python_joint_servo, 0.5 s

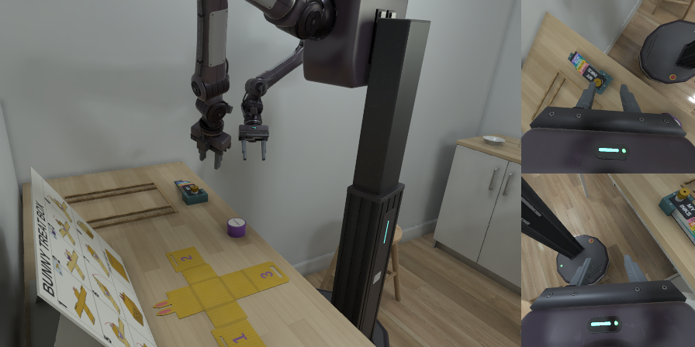R joints 72 7 -117 71 -45 31 -162, 337 85 905, -52 42 -75, 63 78 1, 59. L joints 16 110 -81 130 -2 -5 -160, 263 354 973, 36 -27 -89, -92 -27 -29, 45. Torso joints 894. Base. Camera -582 1044 1379, 63 -68 -38, -72 -69 5
right.servo_j([1.250, 0.122, -2.039, 1.246, -0.782, 0.549, -2.835])
right.gripper.move(0.059)
left.servo_j([0.283, 1.926, -1.413, 2.276, -0.032, -0.082, -2.795])
left.gripper.move(0.045)
torso.move(0.894)
base.move(0.000, 0.000, 0.000)

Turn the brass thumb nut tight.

right.servo_j([1.251, 0.123, -2.039, 1.248, -0.782, 0.548, -2.834])
left.servo_j([0.276, 1.947, -1.448, 2.293, 0.039, -0.081, -2.820])
